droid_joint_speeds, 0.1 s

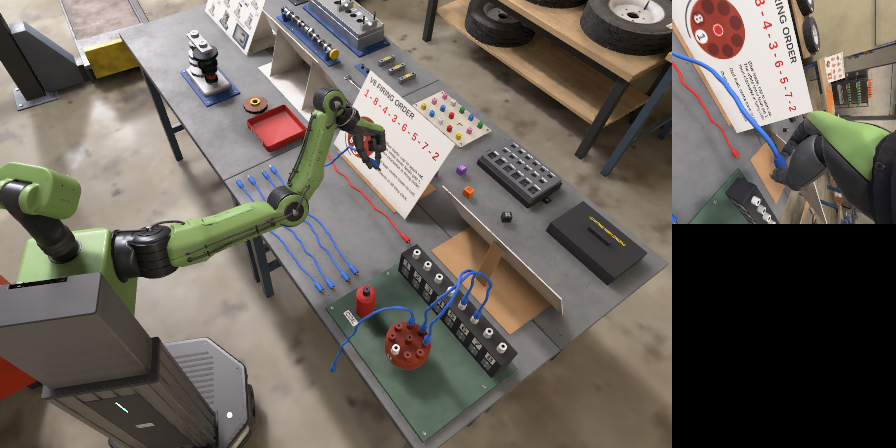R joints 60 72 66 -112 -16, 288 -744 1125, -59 -17 -79, 49 -85 -18, 4, tips 16 33 124, 17 59 125, 6 46 62, -10 44 56. Torso joints 601. Base. Camera -604 -487 2113, 58 -10 -81, -16 -99 0

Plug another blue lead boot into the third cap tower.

[0.00, 0.00, 0.00, 0.00, 0.00, 1.00, 0.000, 0.000, 0.000, 0.000, 0.000, 0.000, 0.000, 0.000, 0.000, 0.000, 0.000, 0.000, 0.000, 0.046, 0.000, 0.00]
